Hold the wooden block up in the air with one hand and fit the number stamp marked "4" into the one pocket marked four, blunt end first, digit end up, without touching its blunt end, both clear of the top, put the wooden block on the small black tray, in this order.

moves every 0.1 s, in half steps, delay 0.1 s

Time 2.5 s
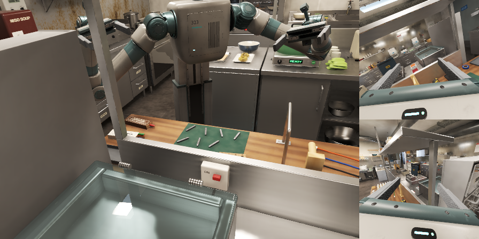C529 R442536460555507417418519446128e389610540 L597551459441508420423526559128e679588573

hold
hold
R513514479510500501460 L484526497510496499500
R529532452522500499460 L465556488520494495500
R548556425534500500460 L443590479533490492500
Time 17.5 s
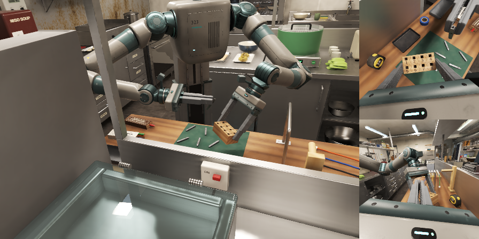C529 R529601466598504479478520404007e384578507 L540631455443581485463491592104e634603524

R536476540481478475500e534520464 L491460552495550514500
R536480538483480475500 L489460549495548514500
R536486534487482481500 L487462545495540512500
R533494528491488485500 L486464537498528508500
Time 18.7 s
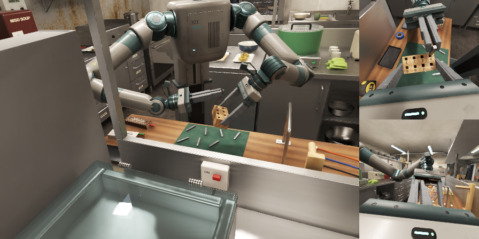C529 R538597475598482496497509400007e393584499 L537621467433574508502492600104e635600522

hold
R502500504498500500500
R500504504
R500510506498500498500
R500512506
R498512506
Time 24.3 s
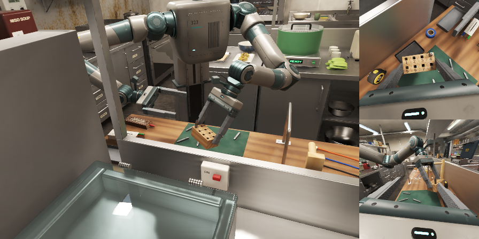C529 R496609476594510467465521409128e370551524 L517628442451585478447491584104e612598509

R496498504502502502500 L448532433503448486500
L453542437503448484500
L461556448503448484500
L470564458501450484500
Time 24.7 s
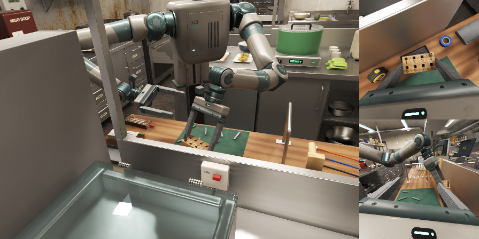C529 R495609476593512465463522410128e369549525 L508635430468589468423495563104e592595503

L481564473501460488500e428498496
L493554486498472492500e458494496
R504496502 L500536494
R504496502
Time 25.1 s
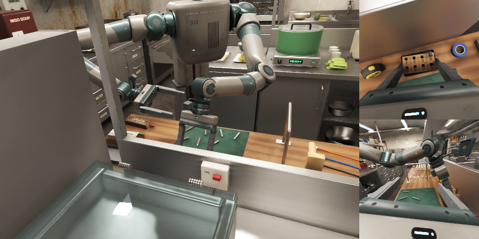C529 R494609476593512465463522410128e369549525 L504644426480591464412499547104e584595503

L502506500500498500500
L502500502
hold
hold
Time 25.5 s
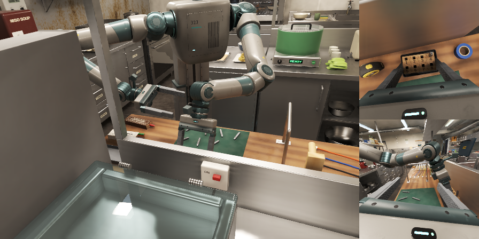C529 R495609476593512465463522410128e369549525 L504646425482591463410500545104e583594503

L500510500498502502500
L500524498498504502500
L502534500
L502532500
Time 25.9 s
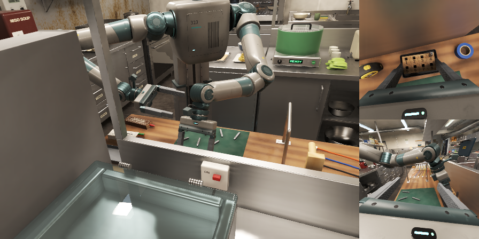C529 R495609476593512465463522410128e369549525 L504649425481591463411500546104e583595503

L502524502
L500516502
L500510504
L502508504
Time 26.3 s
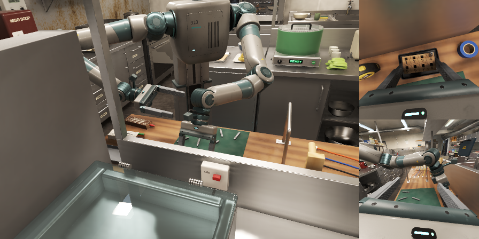C529 R495609476593512465463522410128e369549525 L504653424480591463411500546104e583597504

hold
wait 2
L502496502
hold
hold
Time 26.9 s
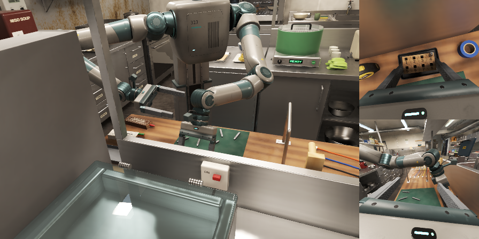C529 R495609476593512465463522410128e369549525 L504653425480591463411500546104e583597504

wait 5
L500498504500500500510
L502498504500500500509
hold
hold
hold
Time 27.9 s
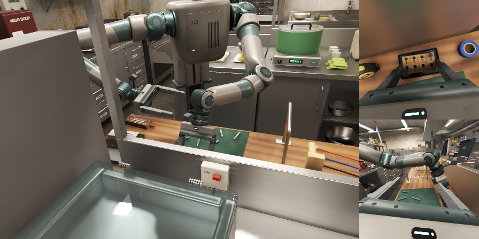C529 R495609476593512465463522410128e369549525 L504653425481591463411500546104e583597504

hold
hold
hold
L500494502
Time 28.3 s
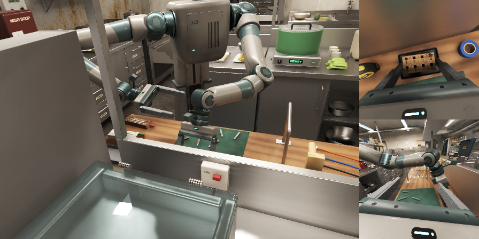C529 R495609476593512465463522410128e369549525 L504653425481591463411500546113e583597504

L502480506
L505460510498500500515
L509434517
L511414521
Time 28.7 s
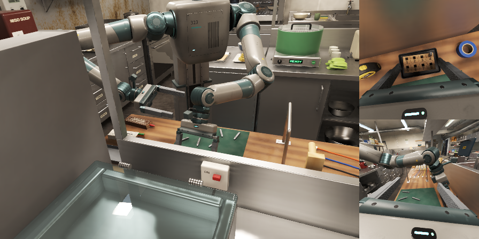C529 R495609476593512465463522410128e369549525 L504650425481591462411500546128e584596504

L511402523
L511396523
L513394523
L511400521
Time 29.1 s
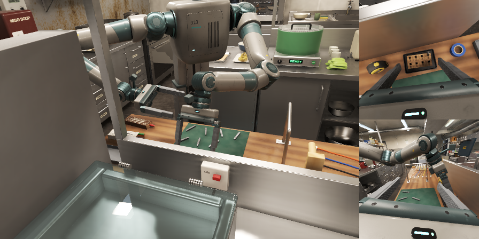C529 R495609476593512465463522410128e369549525 L506634429481590462411500546128e589590501

L509428517
L505458510
hold
hold
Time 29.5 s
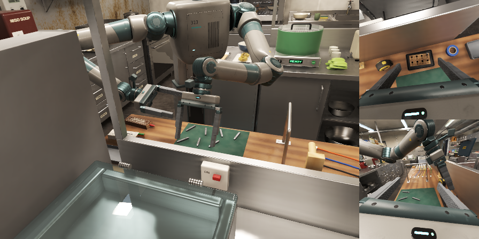C529 R495609476593512465463522410128e369549525 L507625430481590462411500546128e590587499

hold
hold
hold
hold
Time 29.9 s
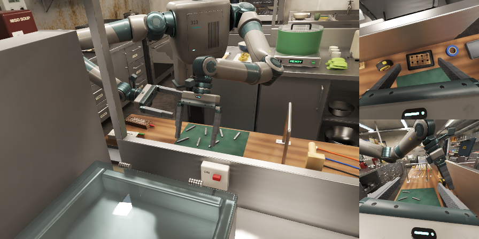C529 R495609476593512465463522410128e369549525 L507625430481591462411500546128e590586499

hold
hold
hold
hold
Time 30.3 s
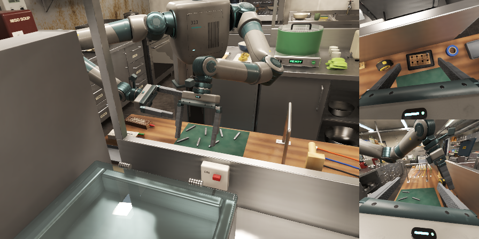C529 R495609476593512465463522410128e369549525 L507625430481591462411500546128e590586499

done
